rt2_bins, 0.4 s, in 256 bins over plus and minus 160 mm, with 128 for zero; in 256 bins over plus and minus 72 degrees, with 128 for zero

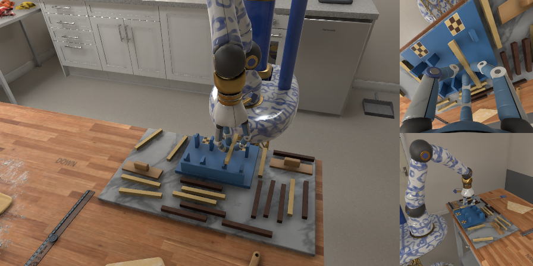R 415 27 94, -1 5 -100, 87 48 2, 15, tips 0 -15 146, 15 8 147, -14 8 146. Base. Camera 1013 133 625, -74 -24 -63, -29 96 -3

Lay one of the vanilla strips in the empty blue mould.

0 129 130 122 129 128 129 234 128 128 128 128 128 128 129 128 128 128 128 128
